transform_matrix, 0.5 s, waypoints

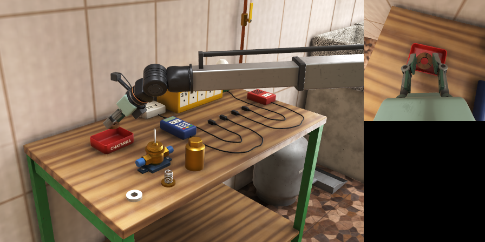R 893 784 93, 67 21 -72, 30 -96 0, 37. Camera -34 1407 602, 64 -64 -42, -70 -71 2
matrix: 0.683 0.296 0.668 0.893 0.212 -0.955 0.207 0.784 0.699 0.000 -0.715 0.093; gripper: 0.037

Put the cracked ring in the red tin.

matrix: 0.689 0.286 0.666 0.916 0.206 -0.958 0.199 0.786 0.695 0.000 -0.719 0.077; gripper: 0.000
